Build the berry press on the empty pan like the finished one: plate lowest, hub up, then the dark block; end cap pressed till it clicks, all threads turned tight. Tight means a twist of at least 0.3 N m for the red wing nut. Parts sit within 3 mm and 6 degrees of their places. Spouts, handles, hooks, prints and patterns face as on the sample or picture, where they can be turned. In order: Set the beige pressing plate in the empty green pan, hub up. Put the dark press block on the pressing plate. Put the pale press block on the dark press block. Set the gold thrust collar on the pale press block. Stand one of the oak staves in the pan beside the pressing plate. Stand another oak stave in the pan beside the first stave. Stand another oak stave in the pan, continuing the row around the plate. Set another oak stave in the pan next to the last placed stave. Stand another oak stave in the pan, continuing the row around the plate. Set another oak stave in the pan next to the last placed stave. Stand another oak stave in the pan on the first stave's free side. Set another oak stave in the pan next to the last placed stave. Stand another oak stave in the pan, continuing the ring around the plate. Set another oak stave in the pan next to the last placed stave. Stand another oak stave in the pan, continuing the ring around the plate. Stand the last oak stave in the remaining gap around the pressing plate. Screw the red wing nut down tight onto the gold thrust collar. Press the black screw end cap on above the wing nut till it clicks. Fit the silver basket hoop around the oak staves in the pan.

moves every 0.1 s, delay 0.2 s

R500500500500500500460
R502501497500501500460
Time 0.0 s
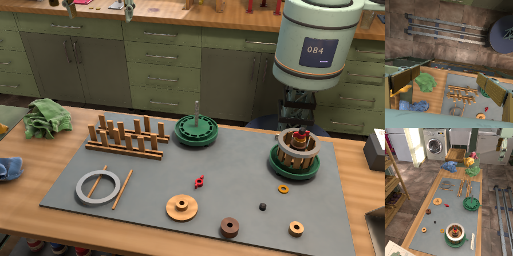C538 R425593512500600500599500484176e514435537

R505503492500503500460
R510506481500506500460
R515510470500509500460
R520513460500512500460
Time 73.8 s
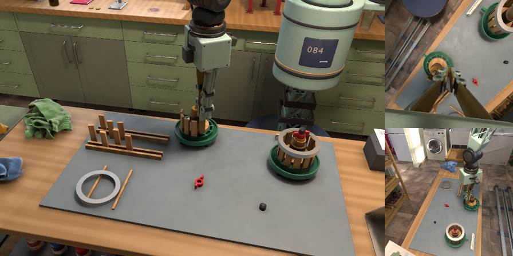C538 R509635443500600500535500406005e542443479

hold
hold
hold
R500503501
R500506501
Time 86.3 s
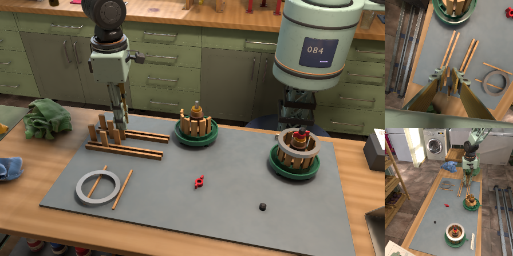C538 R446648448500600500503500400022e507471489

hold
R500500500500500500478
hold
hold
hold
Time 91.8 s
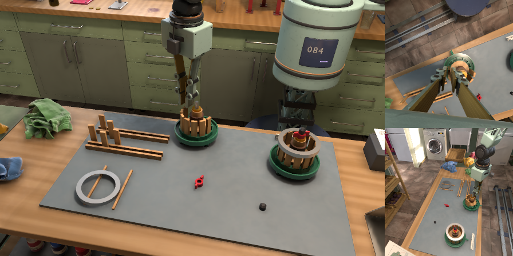C538 R495635462500600500574500433014e531442491

R467500485500519499500
R461506482500519499500
R460507482500519500500
R460506482500520501500
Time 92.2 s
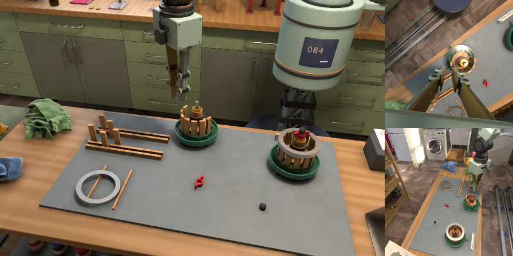C538 R487629458500600500555500417022e531441493

R460507482500520501500
R460507481500520502500
R459507481499519502500
R460507481499519502500
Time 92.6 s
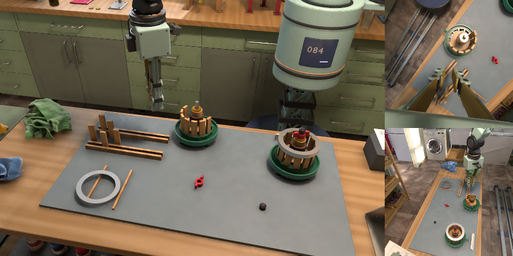C538 R471632450502600501529500404022e523450491

R460507482499519502500
R463509483499519502500
R468511485499518502500
R479515490499514502500
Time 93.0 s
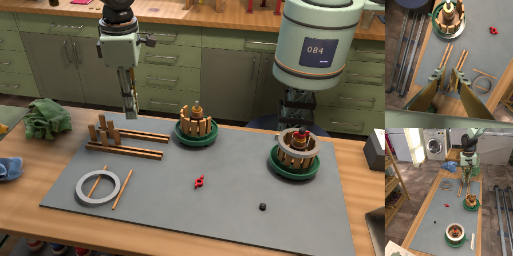C538 R456634444502600501505501400022e515461488

R490519495499510502500
R498522499499505502500
R500522500499502502500
R501517500
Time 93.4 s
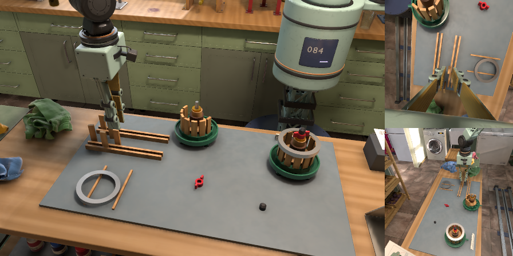C538 R445640438502600501480501402022e510471486

R500511500
R500504500
hold
hold
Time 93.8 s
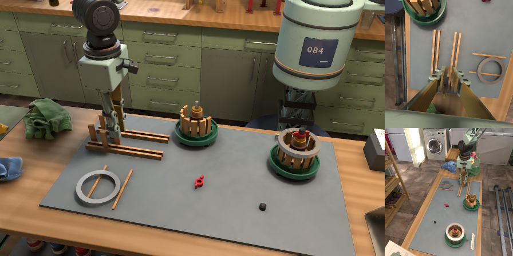C538 R444647438501600501478501402022e508475484

hold
R500500500500500500478
hold
hold
hold
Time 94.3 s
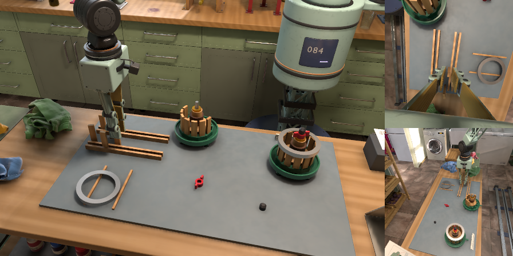C538 R444648438500600500478500402021e508475484

hold
hold
R500496500
R500491500
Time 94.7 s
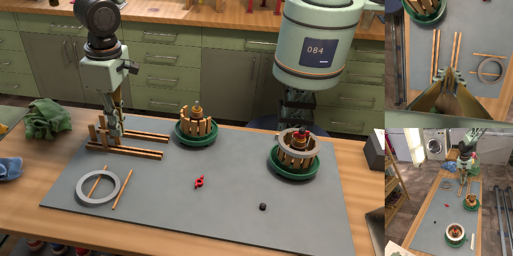C538 R444648438500600500478500402006e508475484

R501481501500498500500
R504470502500496500500
R514464507500493500500
R527465513500491500500
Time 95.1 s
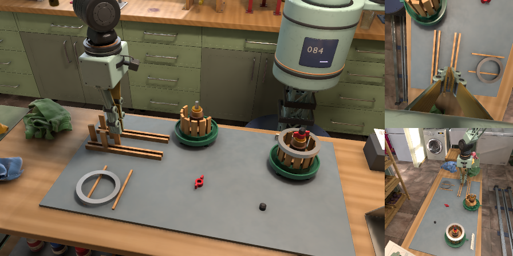C538 R444644438500600500479500402005e509472485

R539472518501490499500
R545477521501490498500
R547482522501491498500
R547484522501491498500
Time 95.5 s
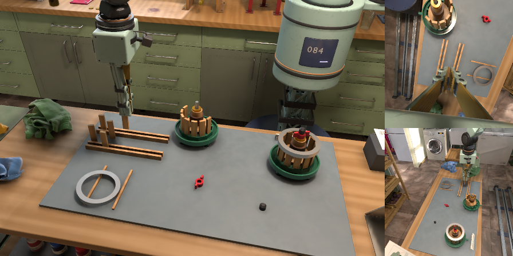C538 R454630443498600499491499400005e518456490

R547484521502491498500
R547483522502491498500
R547483522502491497500
R547484523502490497500
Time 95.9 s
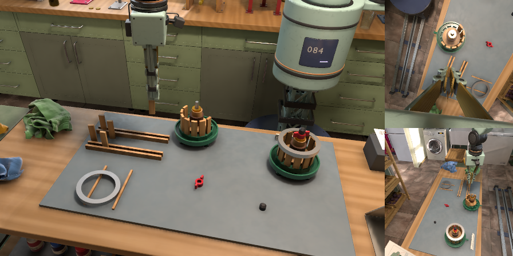C538 R474623452498600498505498400005e529441495

R543492520502490498500
R538505517501490498500
R526521512501490498500
R514536507501490498500
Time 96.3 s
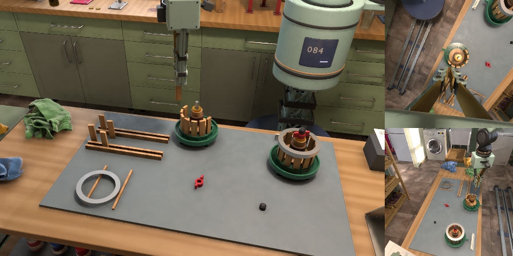C538 R491617460498600499517499401005e540430499

R505541502501492498500
R501534500501494499500
R500522500500496500500
R500512500
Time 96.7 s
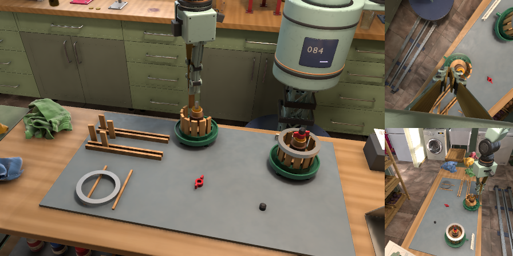C538 R501629464500600500532500405005e536436494

R500507500499499501500
hold
hold
hold
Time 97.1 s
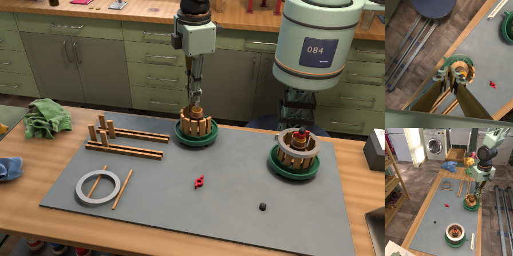C538 R501636464500600500535500406005e532441491

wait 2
R500503501
R500506501
R500510501
R500511500
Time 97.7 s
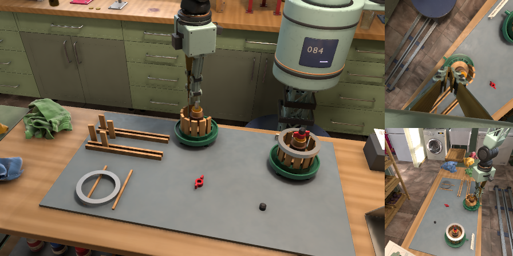C538 R501636464500600500536500407005e532441491

R500510500
R500507500
R500504500
hold
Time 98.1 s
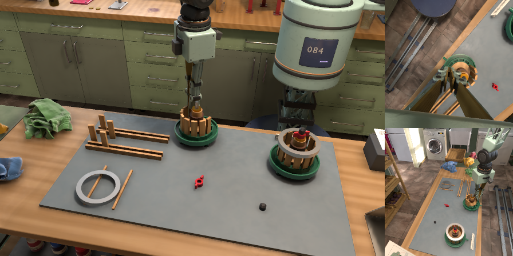C538 R501641465500600500536500407005e530444489

hold
R500500500500500500510
R500500500500500500508
hold
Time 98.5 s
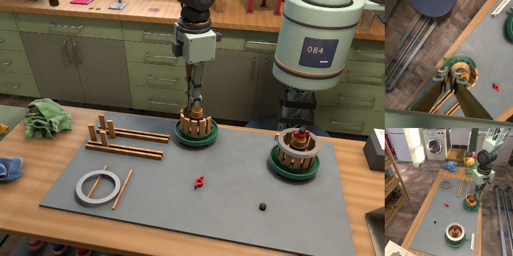C538 R501641465500600500536500407005e530445489

hold
R500497500
R500492500
R500482500500501500500
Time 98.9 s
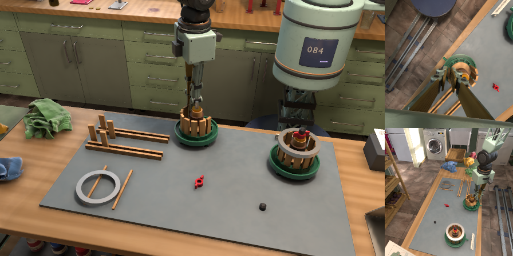C538 R501641465500600500536500407014e530445489

R499471500500503500500
R492470498500505499508
R481480495500506499500
R467494492501507499500
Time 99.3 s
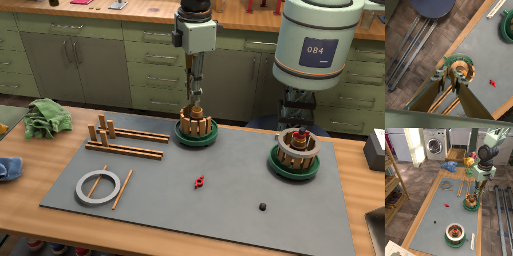C538 R500634465500600500534500406014e533440492

R457502490501508500500
R449506487500508500500
R447508487500508500500
R446508487500508501500
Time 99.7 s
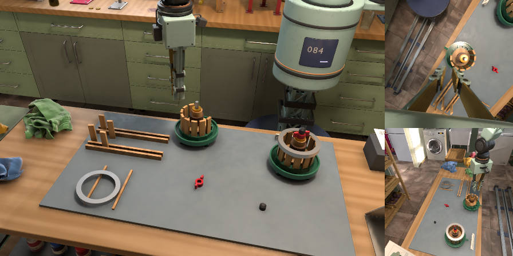C538 R486630461501600500523500403022e531440495

R446508487499508502500
R446507487499508502500
R447507487499508502500
R448508487499508503500
